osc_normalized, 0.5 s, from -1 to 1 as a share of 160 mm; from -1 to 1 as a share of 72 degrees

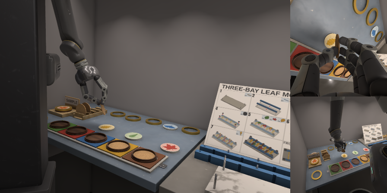R 408 -263 140, -7 -47 -88, -13 -87 48, 0, tips 0 -12 175, 30 9 177, 0 9 178, -30 8 178. Base. Camera -583 -176 358, 94 -30 -19, -29 -95 7

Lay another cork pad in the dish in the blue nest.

[-0.740, 0.205, -0.135, -0.221, 0.102, -0.408, 1.00, 0.000, 0.000, 0.000, 0.000, 0.000, 0.000, 0.000, 0.000, 0.000, 0.000, 0.000, 0.000, 0.000, 0.000, 0.000]
